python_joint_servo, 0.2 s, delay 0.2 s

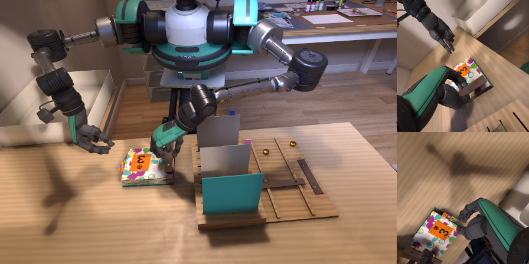R joints 97 61 -83 103 -83 86 -57, 506 -191 92, -11 73 -67, 10 -66 -74, 11, tips 15 34 124, 23 60 125, 7 60 125, -10 40 66, -22 40 59. L joints 91 37 -84 100 97 -56 -25, 493 -10 64, -1 -1 -100, -12 99 -1, 17, tips 16 -31 124, 24 -63 125, 7 -63 125, -10 -43 56, -22 -42 51. Torso joints 173. Base. Camera 990 154 570, -76 -11 -64, -12 99 -3
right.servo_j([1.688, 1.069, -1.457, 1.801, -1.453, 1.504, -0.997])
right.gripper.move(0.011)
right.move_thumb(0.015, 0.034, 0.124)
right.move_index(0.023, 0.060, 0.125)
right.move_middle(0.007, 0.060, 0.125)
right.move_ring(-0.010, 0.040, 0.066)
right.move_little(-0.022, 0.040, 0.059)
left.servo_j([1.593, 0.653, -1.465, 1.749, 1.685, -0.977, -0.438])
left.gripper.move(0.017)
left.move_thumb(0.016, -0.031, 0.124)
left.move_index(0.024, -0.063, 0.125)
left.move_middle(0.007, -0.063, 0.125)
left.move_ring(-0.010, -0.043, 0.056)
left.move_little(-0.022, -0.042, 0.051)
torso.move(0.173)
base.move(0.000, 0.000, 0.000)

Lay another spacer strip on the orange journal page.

right.move_thumb(0.015, 0.033, 0.124)
right.move_middle(0.007, 0.060, 0.126)
left.servo_j([1.577, 0.649, -1.472, 1.743, 1.672, -0.964, -0.443])
left.gripper.move(0.003)
left.move_thumb(0.017, -0.044, 0.121)
left.move_index(0.023, -0.057, 0.123)
left.move_middle(0.006, -0.056, 0.122)
